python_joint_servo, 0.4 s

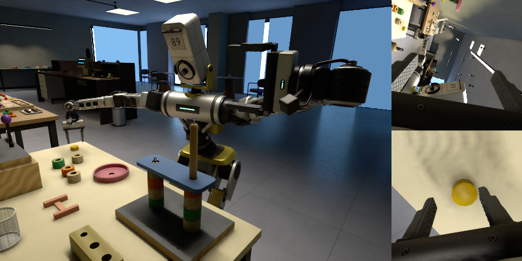R joints 110 105 -115 50 -90 84 -112, 154 -751 61, 0 2 -100, 86 -52 -1, 64. L joints -55 129 51 39 26 108 -161, 479 343 499, -1 -100 2, 14 2 99, 110. Torso joints 281. Base. Camera 972 534 533, -83 -47 -28, -50 87 2
right.servo_j([1.928, 1.826, -2.006, 0.877, -1.569, 1.463, -1.959])
right.gripper.move(0.064)
left.servo_j([-0.958, 2.244, 0.889, 0.676, 0.447, 1.888, -2.812])
left.gripper.move(0.110)
torso.move(0.281)
base.move(0.000, 0.000, 0.000)

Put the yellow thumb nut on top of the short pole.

right.servo_j([1.932, 1.785, -2.055, 0.791, -1.530, 1.432, -2.008])
left.servo_j([-0.958, 2.245, 0.890, 0.675, 0.448, 1.888, -2.811])
